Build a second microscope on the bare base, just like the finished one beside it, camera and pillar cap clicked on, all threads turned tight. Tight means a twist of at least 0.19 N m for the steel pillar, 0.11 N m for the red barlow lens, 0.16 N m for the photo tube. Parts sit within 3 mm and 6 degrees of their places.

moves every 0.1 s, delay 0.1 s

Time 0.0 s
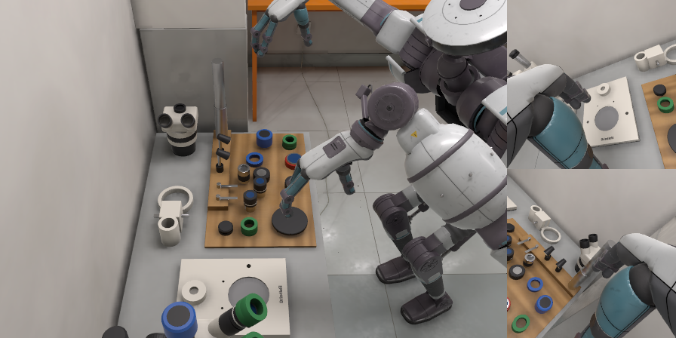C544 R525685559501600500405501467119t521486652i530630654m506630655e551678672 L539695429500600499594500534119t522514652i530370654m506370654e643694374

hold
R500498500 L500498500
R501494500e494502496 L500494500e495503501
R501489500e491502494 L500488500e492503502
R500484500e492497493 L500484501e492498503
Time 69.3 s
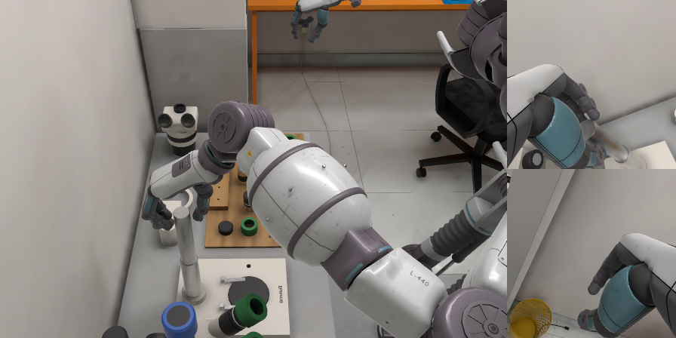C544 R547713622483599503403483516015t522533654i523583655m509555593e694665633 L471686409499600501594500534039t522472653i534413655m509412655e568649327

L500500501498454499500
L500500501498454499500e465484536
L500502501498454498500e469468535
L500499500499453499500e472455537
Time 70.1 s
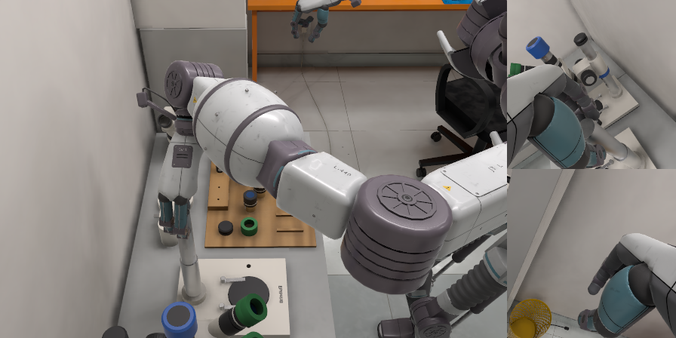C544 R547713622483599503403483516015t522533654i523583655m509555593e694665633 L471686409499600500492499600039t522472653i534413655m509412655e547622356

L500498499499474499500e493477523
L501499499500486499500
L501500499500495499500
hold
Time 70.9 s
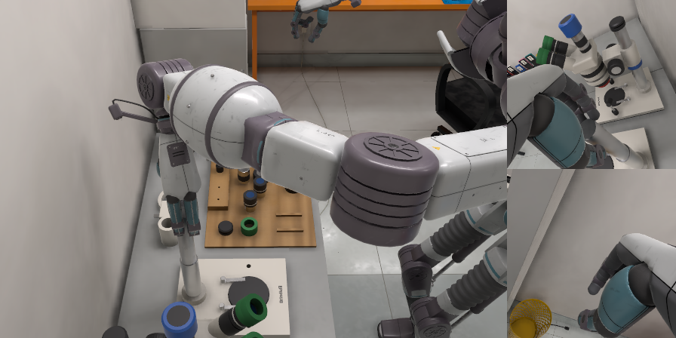C544 R547713622483599503403483516015t522533654i523583655m509555593e694665633 L471686409500600500469500595039t522472653i534413655m509412655e545617362

L499502500
hold
hold
hold
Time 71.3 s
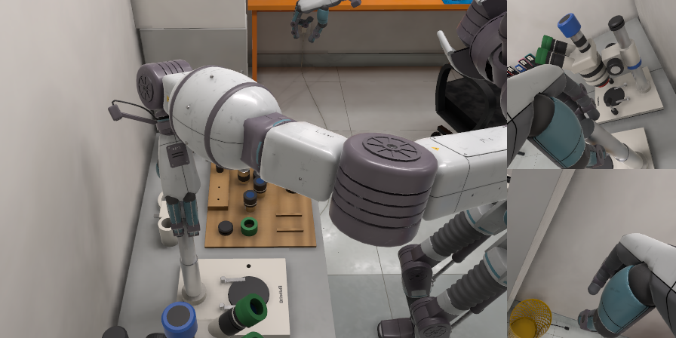C544 R547713622483599503403483516015t522533654i523583655m509555593e694665633 L470686409500600500469500595039t522472653i534413655m509412655e545617362

Lt500499500i500502500m500503500
Lt500496500i500506500m500506500
hold
Lt500496500i500506500m500506500
Lt500496501i500506500m500506500
Lt500497500i500506499m500501499
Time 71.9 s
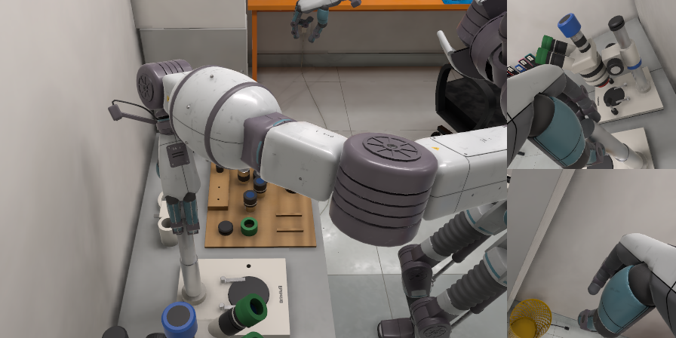C544 R547713622483599503403483516015t522533654i523583655m509555593e694665633 L471686409500600500469500595028t522467653i534419655m509419655e545617362

Lt499496500i500500499
Lt500495498i499503499m500504498
Lt501488497i499507498m499508498
Lt501486496i498510498m499510497
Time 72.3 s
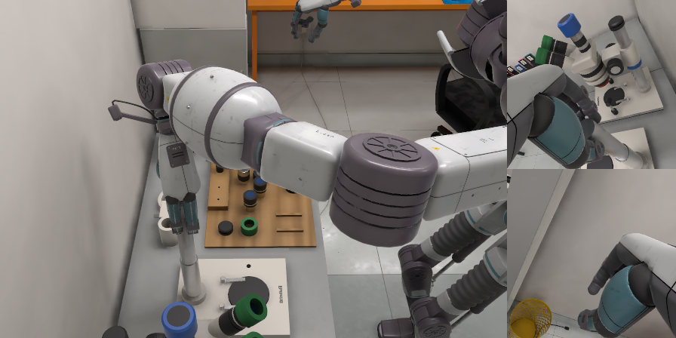C544 R547713622483599503403483516015t522533654i523583655m509555593e694665633 L470686409500600500469500595024t522465653i534420655m509420654e545617362

L500499500500502500500t501486496m499510497e500495502
L500499500500510500500t501483495i498510497e505488498
L500500501500520500500t502482495m500510497
L500500501500532501500i499510497e515489482
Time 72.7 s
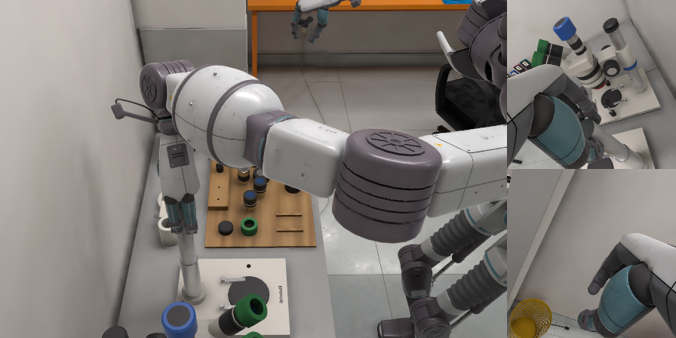C544 R546713622483599503403483516015t522533654i523583655m509555593e694665633 L470686409501600500482500598023t522465653i533422655m509421655e547614361

L500500500500541501500t502481495i499511497m500511496
L500500500501546500500e524495468
L500500500501546500500
L500500501501546501500t501480494m499510496e530502462
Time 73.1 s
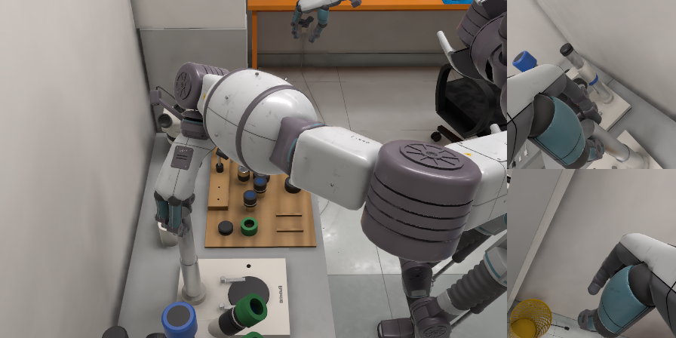C544 R547713622483598503403483516015t522533654i523583655m509555593e694665633 L470686409501600499542500591022t522465653i534422655m509422655e556612349

L500500501501546501500
L500500501501546500500e532510462
L500500500501546500500e533513463
L500500500501546501500
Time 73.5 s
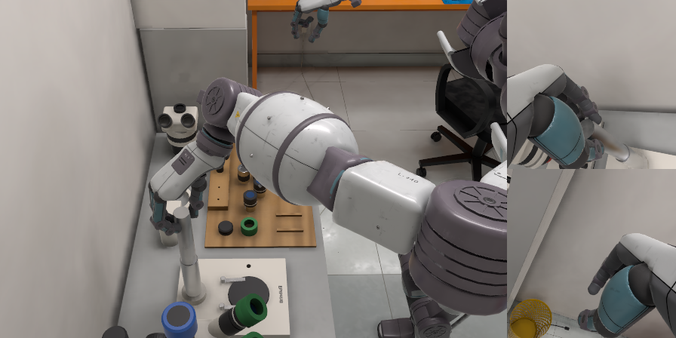C544 R547713621483599503403483516015t522533654i523583655m509555593e694665633 L470686409500600499589500545022t521465653i534423655m508422655e568615334

L500500500502546501500e530516470
L500500500502543500500
L500500501501541500500
L499500501501538500500
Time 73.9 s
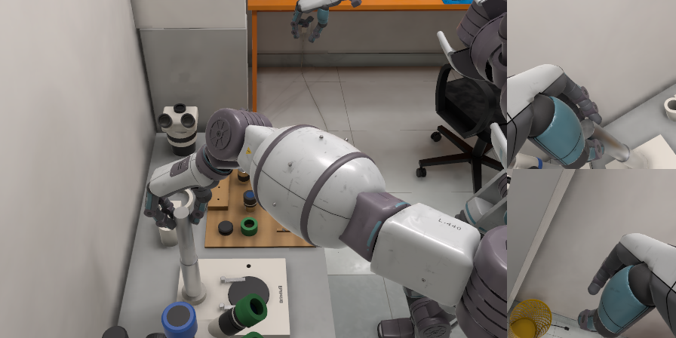C544 R547713621483599503403483516015t522533654i523583655m509555593e694665633 L471687409500600499599500484022t522465653i534423655m508422655e578621324

L499500501501536500500e507511492
L499499500501535500500
L499499501501534500500
L499500501501534499500
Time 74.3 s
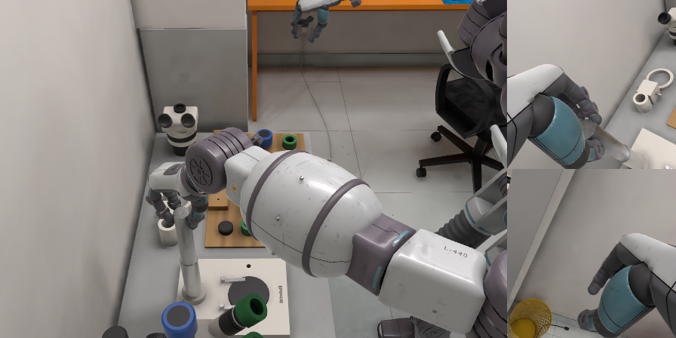C544 R547713622483599503403483516015t522533654i523583655m509555593e694665633 L471687409499600499579500438022t522465653i534423655m508422654e579627322

L499500501500532499500
L499499501500528499500
L500499502500520500500
L500499501501511500500
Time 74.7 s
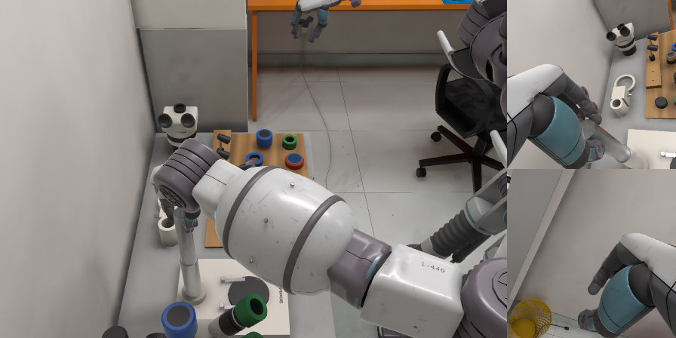C544 R547713622483599503403483516015t522533654i523583655m509555593e694665633 L471687409499600500549500413022t522465653i534423655m508423654e575633324

hold
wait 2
Lt500487497i499506498m500505498
Lt500498500i500501500m500501500
Lt500501500i500499500m500499500
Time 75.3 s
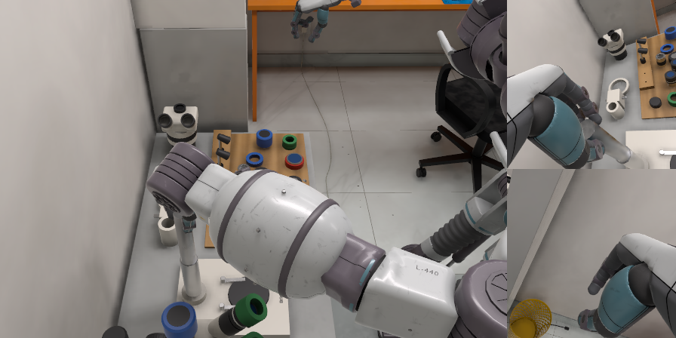C544 R547713622483599503403483516015t522533654i523583655m509555593e694665633 L471687409499600501546501411023t522466653i534423655m508422655e575633324

hold
L500500501t500500499i500499500m500499500
Li500498500m500498500
Lt500502500i500496500m500496500
